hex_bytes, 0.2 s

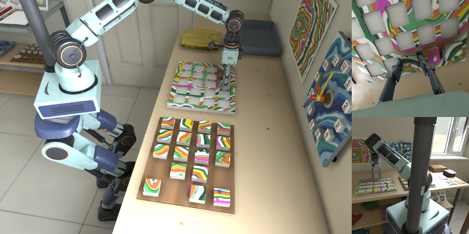R 222 671 905, 1 100 1, 16 -1 99, 53. Camera 712, 0 70 71, 100 1 0

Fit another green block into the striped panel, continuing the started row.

8008008008008008008DB
